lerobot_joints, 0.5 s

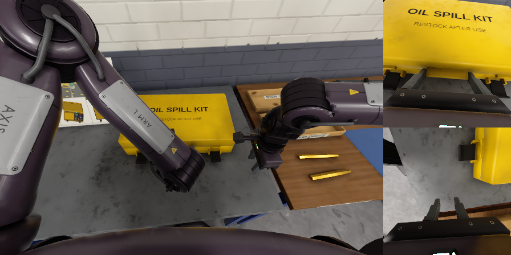R joints 127 54 -127 135 -71 10 74, 348 -213 111, 1 -1 -100, 100 2 1, 34. L joints 116 -5 -129 128 -72 -37 45, 422 52 74, 71 2 -70, 3 -100 0, 100. Torso joints 726. Base. Head 0 52. Camera 129 -2 581, 62 0 -78, 0 -100 0
{"right_j1.pos": 127.2, "right_j2.pos": 54.0, "right_j3.pos": -127.4, "right_j4.pos": 134.8, "right_j5.pos": -71.4, "right_j6.pos": 10.1, "right_j7.pos": 74.2, "right_grip.pos": 31, "left_j1.pos": 116.5, "left_j2.pos": -4.7, "left_j3.pos": -129.4, "left_j4.pos": 128.4, "left_j5.pos": -72.4, "left_j6.pos": -37.4, "left_j7.pos": 45.2, "left_grip.pos": 91, "t1.pos": 726.2, "forward.pos": 0.0, "left.pos": 0.0, "turn_left.pos": 0.0, "pan.pos": 0.0, "tilt.pos": 51.5}

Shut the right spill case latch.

{"right_j1.pos": 126.1, "right_j2.pos": 43.7, "right_j3.pos": -126.4, "right_j4.pos": 140.2, "right_j5.pos": -69.4, "right_j6.pos": 0.6, "right_j7.pos": 71.5, "right_grip.pos": 24, "left_j1.pos": 116.4, "left_j2.pos": -4.6, "left_j3.pos": -129.4, "left_j4.pos": 128.2, "left_j5.pos": -72.2, "left_j6.pos": -37.0, "left_j7.pos": 45.1, "left_grip.pos": 89, "t1.pos": 724.9, "forward.pos": 0.0, "left.pos": 0.1, "turn_left.pos": 0.0, "pan.pos": 0.0, "tilt.pos": 51.5}
